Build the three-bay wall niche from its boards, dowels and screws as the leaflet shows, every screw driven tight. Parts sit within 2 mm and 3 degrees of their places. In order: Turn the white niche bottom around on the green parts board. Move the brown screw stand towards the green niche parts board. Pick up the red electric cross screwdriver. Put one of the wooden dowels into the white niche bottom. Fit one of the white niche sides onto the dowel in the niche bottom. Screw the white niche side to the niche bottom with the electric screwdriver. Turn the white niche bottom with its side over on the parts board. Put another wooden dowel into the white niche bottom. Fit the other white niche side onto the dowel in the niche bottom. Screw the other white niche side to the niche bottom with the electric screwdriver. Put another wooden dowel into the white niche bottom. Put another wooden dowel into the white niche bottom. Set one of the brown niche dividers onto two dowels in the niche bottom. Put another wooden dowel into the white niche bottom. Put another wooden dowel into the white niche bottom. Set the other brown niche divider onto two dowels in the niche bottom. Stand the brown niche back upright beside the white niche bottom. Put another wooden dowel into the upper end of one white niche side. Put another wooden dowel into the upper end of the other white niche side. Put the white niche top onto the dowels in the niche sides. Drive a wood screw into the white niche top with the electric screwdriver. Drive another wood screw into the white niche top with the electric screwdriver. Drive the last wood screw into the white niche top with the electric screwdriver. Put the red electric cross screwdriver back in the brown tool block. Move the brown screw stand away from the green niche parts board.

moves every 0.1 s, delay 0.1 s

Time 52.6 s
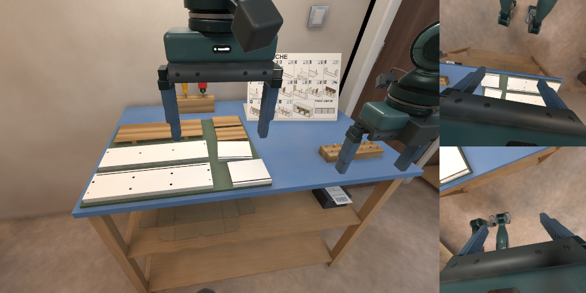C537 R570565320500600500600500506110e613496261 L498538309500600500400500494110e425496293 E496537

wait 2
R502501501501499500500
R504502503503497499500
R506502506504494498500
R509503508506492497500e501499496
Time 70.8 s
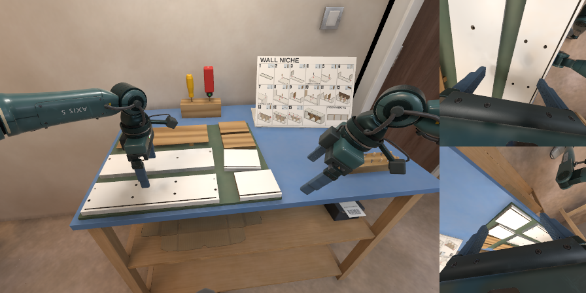C537 R550584337462591519455500411110e624536268 L447598355500600500512500401109e401530295 E496537

B545499517
B533500513
B516500506
hold
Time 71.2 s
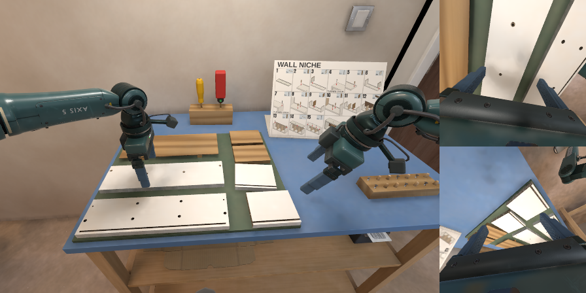C537 R550584336462591519455500411110e624536270 L447598355500600500512500401109e401530296 E496537

hold
hold
hold
hold
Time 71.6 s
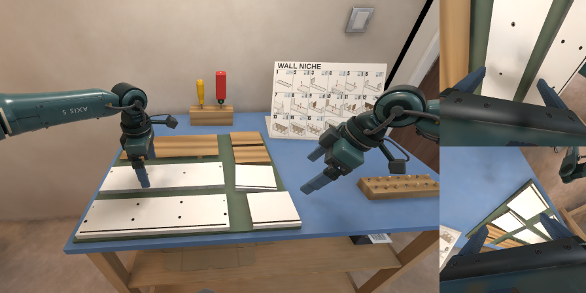C537 R550584336462591519455500411110e623536272 L448598355500600500512500401109e401530297 E496537

hold
E496500
E477502
E446506
E412510
E388512
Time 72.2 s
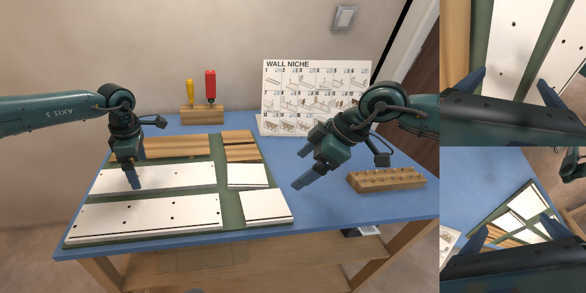C538 R536584343460591514467500406110e617536288 L432598348500600500525500403109e393530285 E489538

E378513
E387512
E413509
hold
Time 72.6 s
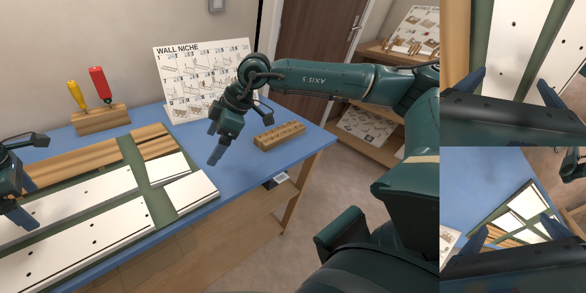C540 R484583349458591496510500401110e580535334 L387597309500600500564500423109e379529235 E464540

hold
hold
hold
hold
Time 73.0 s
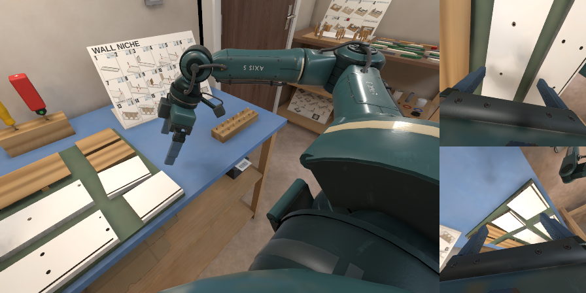C541 R463582345459591489528500404110e561535347 L375596289500600500576500435109e380529215 E454541

hold
hold
R506492507500500500466
R513484517
R522485530
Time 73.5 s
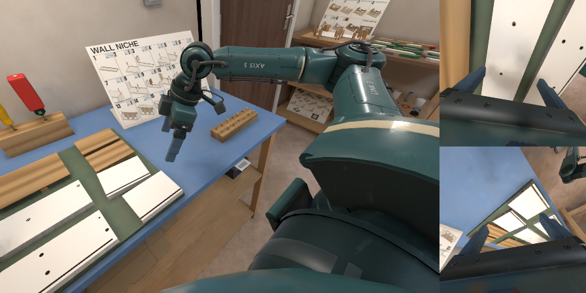C541 R465580347459591488528500404103e561534347 L375597289500600500576500435109e380529215 E454541

R529490539
R534496545
R535500546502499499500
R535505546506496497500
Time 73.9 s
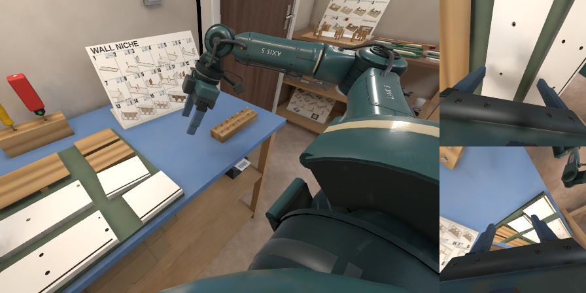C541 R479577367460591489528501404076e570535343 L375596289500600501576500435109e380529215 E454541

R535508547510493496500
R536510548512491494500
R536512547512489491500
R536516545511487488500e492498504
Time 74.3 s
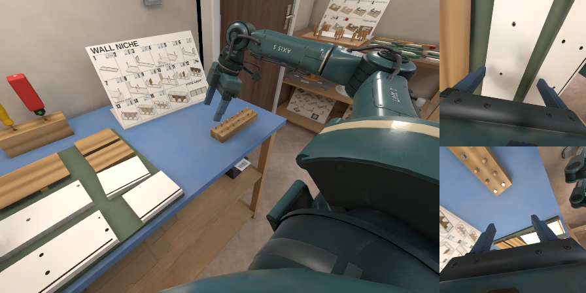C541 R493580385467594497539511409076e572536342 L375596289500600501576500435109e380529215 E454541

R535520544510485486500e487496506
R534525541507483484500
R531529537503482483500
R522531526500485485500
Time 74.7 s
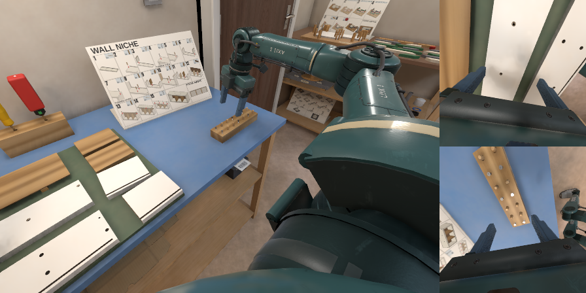C541 R508589403487599502562510422076e567536345 L375597289500600500576500435109e380529215 E454541

R513529514499489489500
R506517506499494494500
R502506502
hold
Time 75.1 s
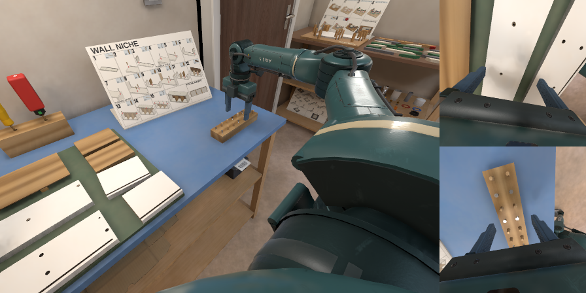C541 R514598408500600499572500431076e558537348 L375597289500600500576500435109e380529215 E454541

hold
R498510500
R497520501501500499500
R498524501
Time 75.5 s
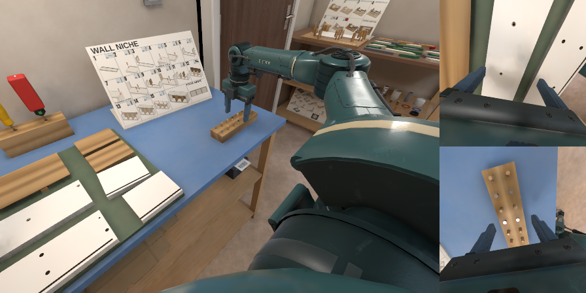C541 R513601409500600500572500431076e558538348 L375596289500600501576500435109e380529215 E454541

R498521501
R499517500
R500514500
hold
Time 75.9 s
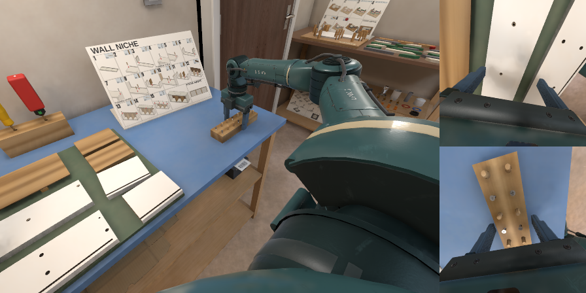C541 R513610409501600500572500431076e556541349 L375597289500600500576500435109e380529215 E454541

R500502500
hold
hold
R500500500500500500460
R500500500500500500460
